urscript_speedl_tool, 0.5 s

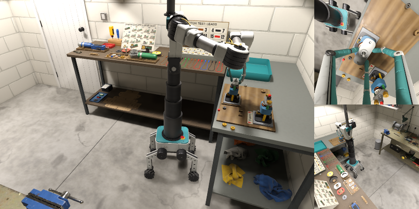R 534 650 1274, 0 100 0, 93 0 -36, 46, tips 0 -34 199, 24 13 198, -23 14 198. Base. Camera 1658, -1 54 84, 100 2 0

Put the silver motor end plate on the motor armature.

speedl(in_tool([0.000, -0.002, 0.023, 0.00, 0.00, 0.00]), a=5)
rq_move(210)
set_thumb([0.000, 0.000, 0.000])
set_index([0.000, 0.000, 0.000])
set_middle([0.000, 0.000, 0.000])
set_base([0.000, 0.000, 0.000])
